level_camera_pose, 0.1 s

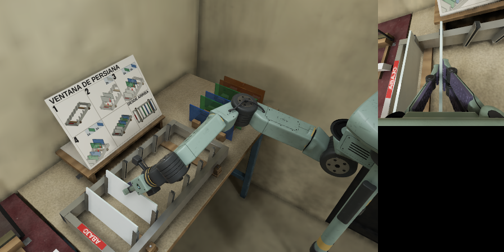R -195 787 550, -63 75 21, 57 26 78, 5. Camera 890, 1 67 75, 100 -2 0
R451697387437575521557526578005

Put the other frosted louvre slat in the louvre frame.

R451698387437575521557526578000
